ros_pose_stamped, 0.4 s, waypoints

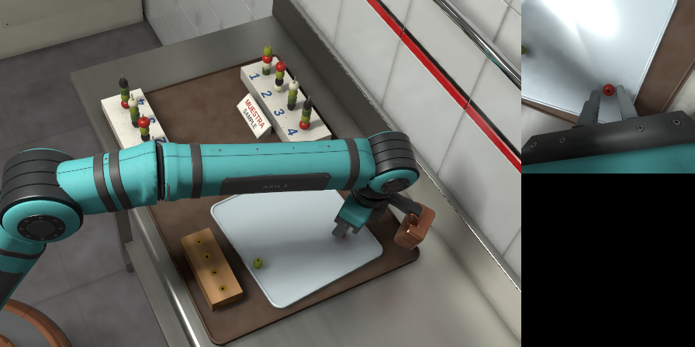R 753 -423 51, -7 20 -98, 94 34 0, 30. Camera 109 -810 1132, 44 42 -79, 74 -67 5
pose: {position: {x: 0.7526, y: -0.4233, z: 0.0506}, orientation: {x: -0.570, y: -0.815, z: -0.062, w: 0.086}}
gripper: {position: 0.0298}

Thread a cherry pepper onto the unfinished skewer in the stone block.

pose: {position: {x: 0.7528, y: -0.4236, z: 0.0257}, orientation: {x: -0.570, y: -0.815, z: -0.062, w: 0.087}}
